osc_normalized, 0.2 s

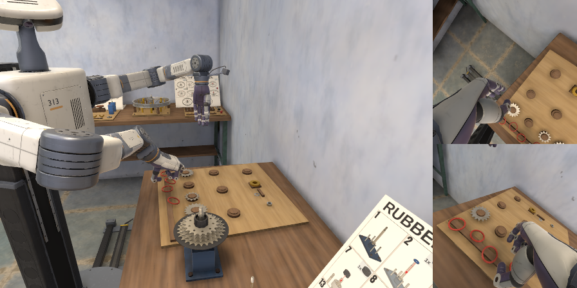R 395 107 69, -13 15 -98, 77 64 0, 28, tips 16 17 107, 16 77 108, 6 43 74, -10 40 65, -21 39 59. L 470 363 239, 12 -67 -74, 13 -73 68, 31, tips 24 -57 117, 21 -103 125, 4 -103 125, -12 -104 122, -28 -102 103. Base. Camera 734 -654 526, -19 91 -36, 98 21 0

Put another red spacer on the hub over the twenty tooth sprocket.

[-0.056, 0.075, -0.106, 0.006, 0.008, 0.005, 0.40, 0.000, 0.000, 0.000, 0.000, 0.000, 0.000, 0.000, 0.000, 0.000, 0.000, 0.000, 0.000, 0.000, 0.000, 0.000, 0.000, 0.000, 0.000, 0.000, 0.000, 0.000, 0.36, 0.000, 0.000, 0.000, 0.000, 0.000, 0.000, 0.000, 0.000, 0.000, 0.000, 0.000, 0.000, 0.000, 0.000, 0.000, 0.000, 0.000, 0.000]
